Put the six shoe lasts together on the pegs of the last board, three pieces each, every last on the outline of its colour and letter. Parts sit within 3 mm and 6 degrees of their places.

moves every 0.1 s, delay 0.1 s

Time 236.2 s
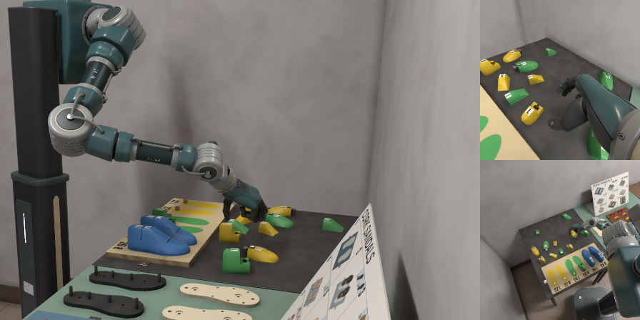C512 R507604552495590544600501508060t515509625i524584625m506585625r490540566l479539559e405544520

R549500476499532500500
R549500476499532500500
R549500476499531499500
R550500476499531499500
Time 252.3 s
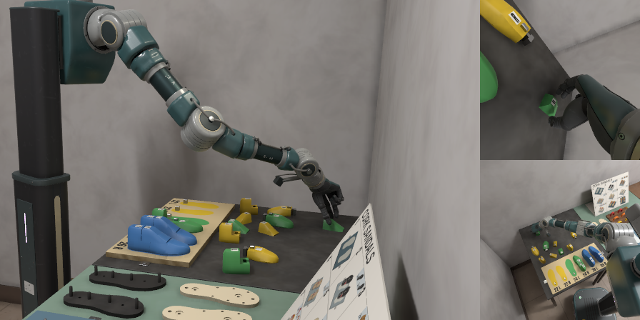C512 R575619600540590483541500591049t515514625i524578625m506577626r490540566l479539560e475546560

R498508499t500502500m500498500
Rt500507499i500496500m500496499r500500498l500500498
Rt500501500i500499500m500501500r501500500l501500500
Ri500501500m500502500
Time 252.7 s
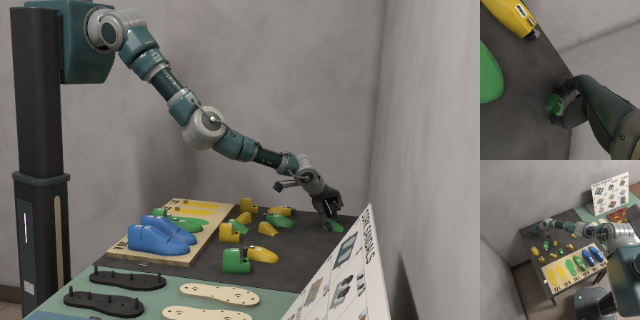C512 R576623600540590483541499591040t515519624i524575625m506574625r490540565l479539559e476547563

Rt500501500i500497500m500497500r500500501l500500501
Rt500505500i500495500m500495500
Rm500495500
Rt500505500i500495500m500495500
Rt500504500i500495500m500495500
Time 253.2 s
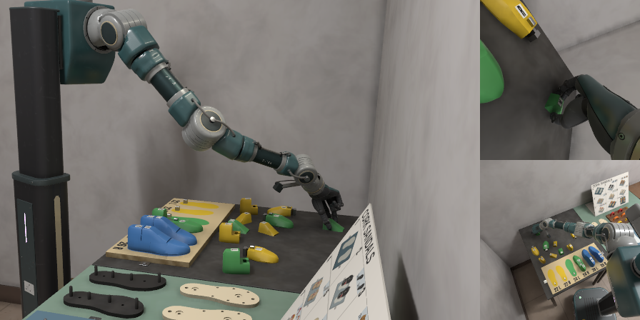C512 R575623600540590483541499591033t515522624i524571625m506571625r490540566l479539560e476547563

Rt499500500i500497500m500495500
Rt500502500i500499500m500499500
Rt501510498i500496499m500497499r500500499l500500499
Rt502518495i499493498m500494497r500500497l501500497
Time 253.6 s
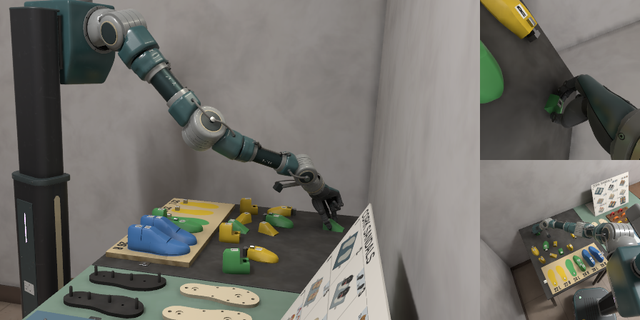C512 R575623600540590483541499591031t515522625i524569626m506567626r490540566l478539560e476547563

Rt502522494i499490497m500491496
R498497500r500500497l501501497
R498489500i499488497m499490496r500500497l501500497
R498479500i499489497l500500498
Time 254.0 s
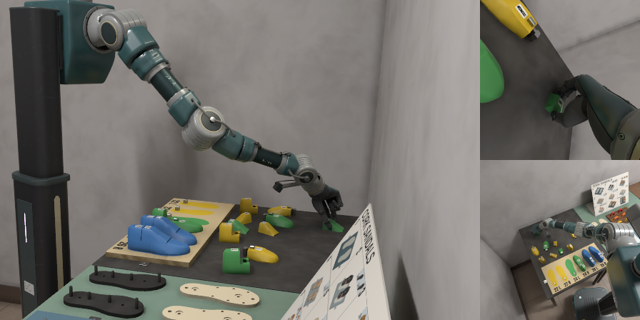C512 R575623600540590483541500591027t515525624i524568625m507567625r490540563l479540557e476547563

R499466500r500500497l500500498
R497459500e497495481
R489453503500499500500m500491497r500501497l500501498e494496476
R479454505500497500500
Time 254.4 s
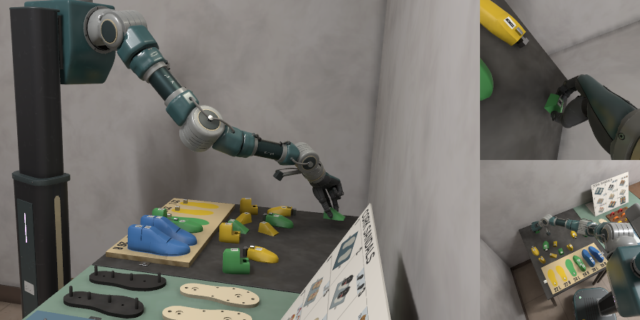C512 R575611600540590483541500591027t515525624i524568625m506567625r490540560l479540554e474545555

R464464508500495500500r500501498l500501498
R452478511500494501500
R444490513500493501500
R443496514500492500500r499501499l500501499
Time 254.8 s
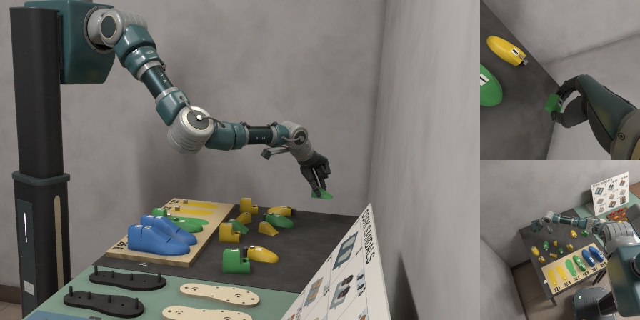C512 R562597603541590485535500594027t515525624i524568625m506567625r490541557l478541552e467545542

R442500514500491500500e469508482
R442501514500491501500
R443500513501492501500r500502499
R443500513501492500500i498489497m500492497
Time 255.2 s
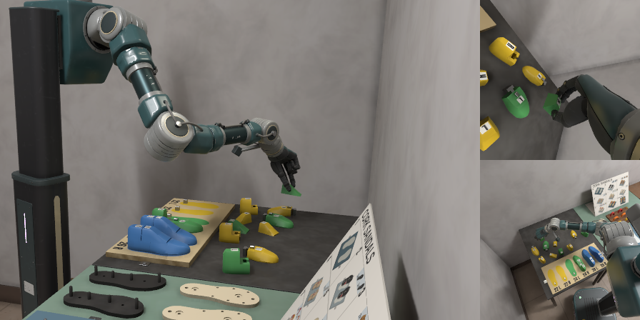C512 R539596608543590489524500597023t515528624i524567625m506565625r490542556l478542551e455548534

R443500513500492500500
R443500514500492500500e471503490
R444499514500492501500e471503492
R443500513500492501500
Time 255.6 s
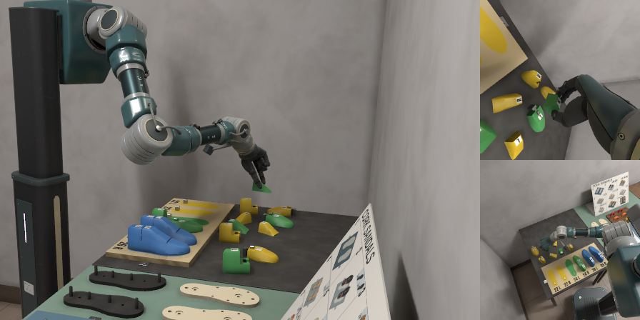C512 R517596614544590495513499599023t515527624i524567625m506565625r490543556l478542551e442550529

R444500513500492500500
R443500513500492500500
R444499514500492500500
R444500514500492501500e472501497
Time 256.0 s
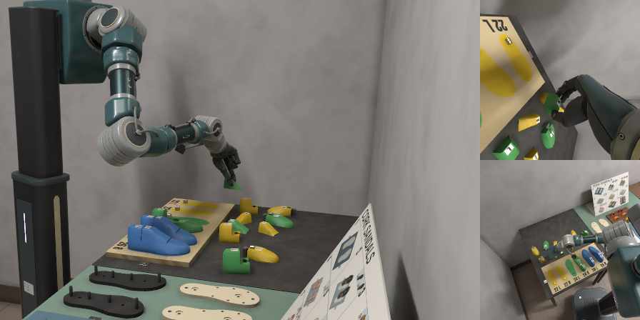C512 R494596619544590500502499600023t515527624i524567625m506565625r490543556l478542551e430550526

R446500513500492501500e472501499
R448500512500492500500
R455500511500493500500
R463500509500495500500
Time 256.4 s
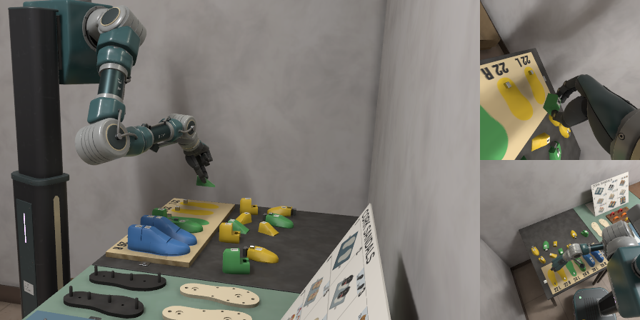C512 R472596624544590505491499600023t515527624i524567625m506565625r490543556l478542551e418551525

R474500507500496500500
R481500505500497501500
R490500503
hold
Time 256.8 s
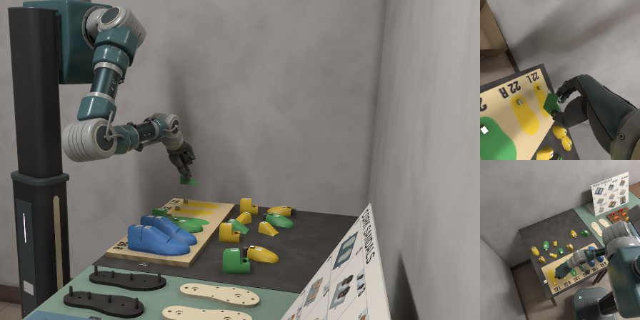C512 R460596627543590507485499599023t515527624i524567625m506565625r490543556l478542551e412550525

hold
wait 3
R500501502
hold
R500501501
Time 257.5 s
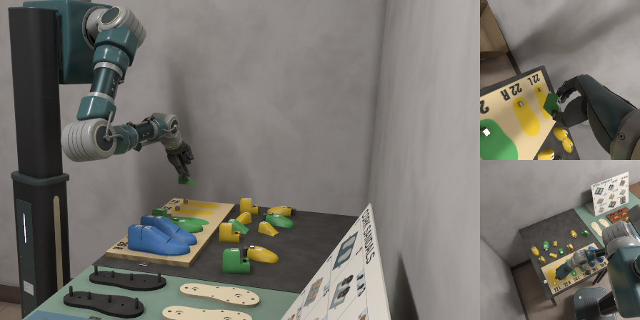C512 R459596627543590507484499599023t515527624i524567625m506565625r490543556l478542551e412550525

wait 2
B500500499
B497500491
B493500477
B488500459
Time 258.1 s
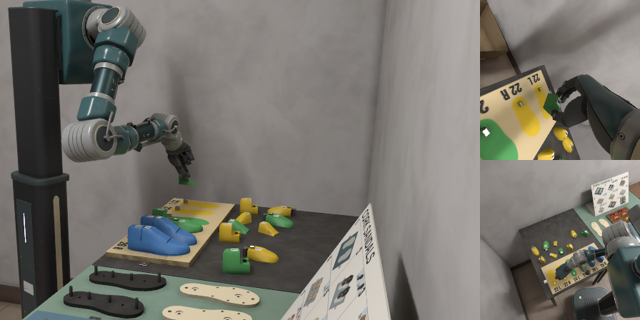C512 R459596627543590507485499599023t515527624i524567625m506565625r490543556l478542551e411550525

B484500445
B481500434
B479501428
B479501427
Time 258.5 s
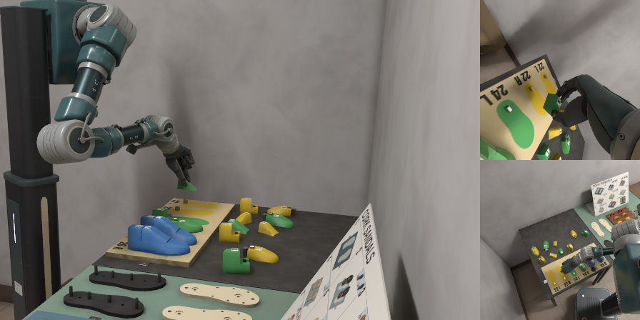C512 R460596610543590501499499600023t515527624i524567625m506565625r490543556l478542551e398550516

B480501431
B482500439
B486500451
B491500466
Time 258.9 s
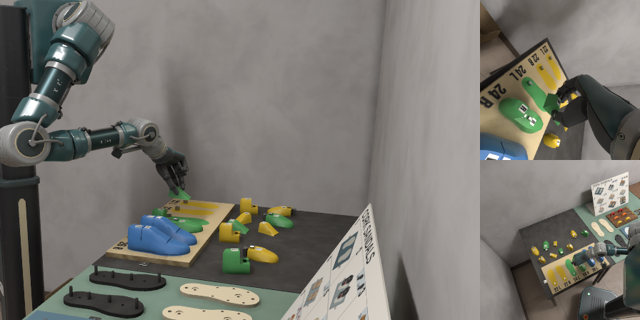C512 R457596587543590493519499598023t515527624i524567625m506565625r490543556l478542551e378550507

B496500484
hold
hold
hold
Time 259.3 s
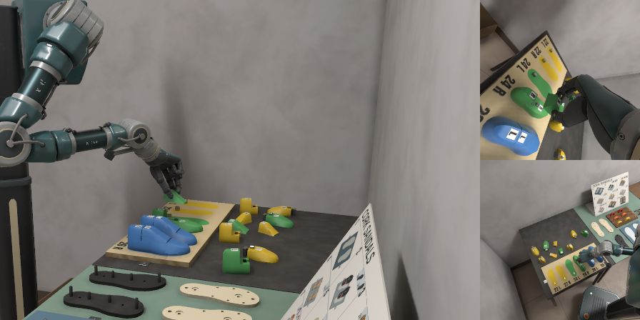C512 R455596580542590490525499597023t515527624i524567625m506565625r490543556l478542551e371551505

hold
R499504500501500498500
R499509499502501496500
R499514500503502493500
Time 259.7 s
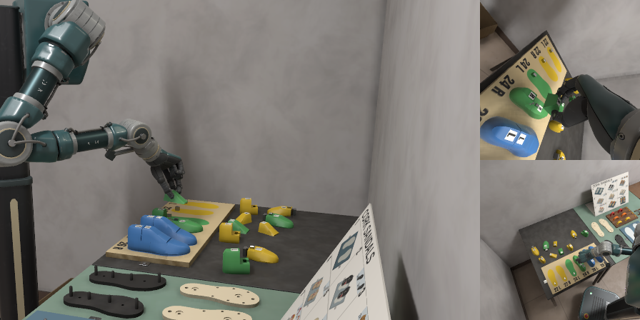C512 R455596580543590490525499597023t515527624i524567625m506565625r490543556l478542551e371550505

R499516500504502492500
R499517500504501492500
R499516500503501493500
R499514501
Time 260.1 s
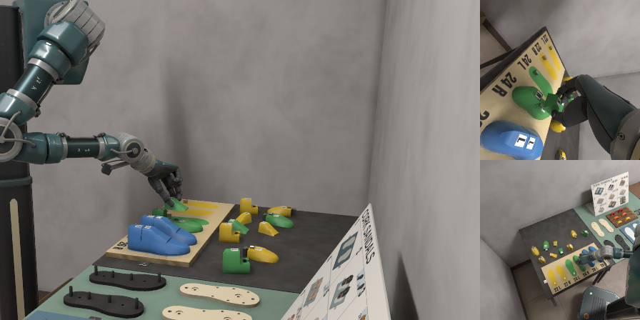C512 R456602579552585494526491596023t515527624i524567625m506565625r490543556l478542551e366548506

R499510501501500498500
R500506501
hold
hold
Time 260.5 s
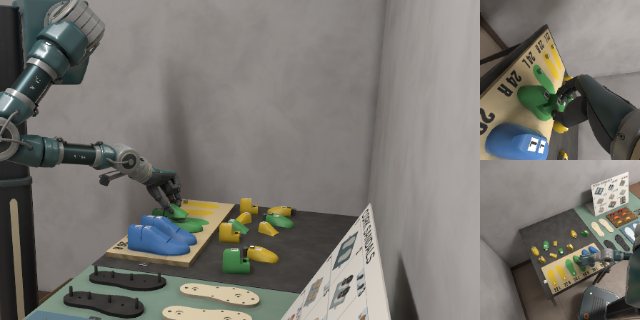C512 R455607579555583495526488596023t515527624i524567625m506565625r490543556l478542551e364548506

Rt502519494
hold
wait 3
R499500502
R497501502
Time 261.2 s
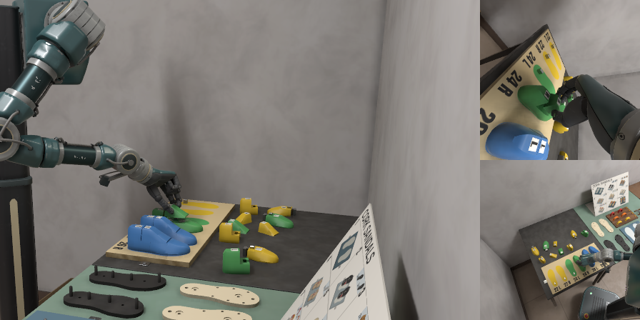C512 R455607579555583495526488596023t515528624i524567625m506565625r490543556l478542551e365548506

R496503503
R497505502
R499506501
R500506501
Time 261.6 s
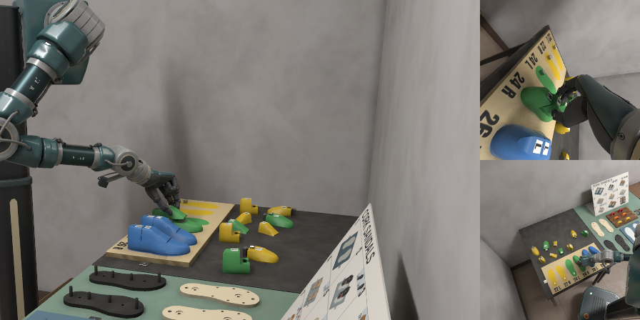C512 R454608580555583495526488596023t515528624i524567625m506565625r490543556l478542551e364548507

R500506501
R500505501500499500500
R500505501
hold
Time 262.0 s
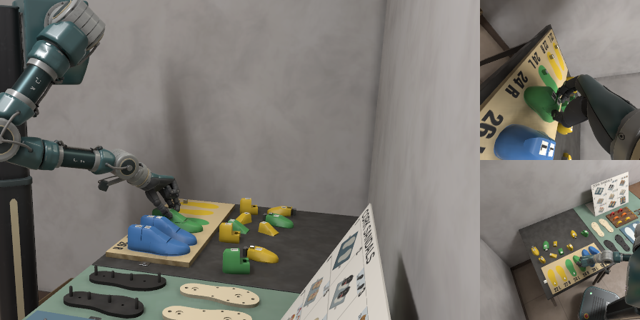C512 R454611580555583496526488596023t515528624i524567625m506565625r490543556l478542551e365548507

hold
Rt502518495m500493498
Rt501508498i499495499m500496499
R500500500t500499500i500501500m500501500
hold
R500498500t500498500i500501500m500502500
R501490500499499501500t500498500i500502500m500503500
